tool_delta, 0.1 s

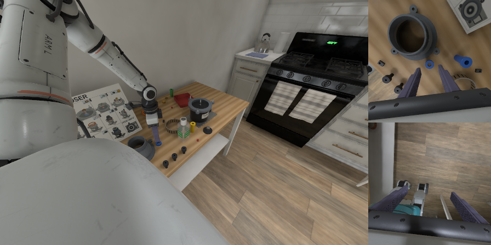R 315 209 -55, 0 100 0, 71 0 -71, 128. L -147 491 444, 0 100 0, -25 0 97, 52. Base. Head 45 42. Camera 564, 0 67 74, 100 0 0

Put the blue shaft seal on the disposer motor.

R500500500 L500500516 B500500500
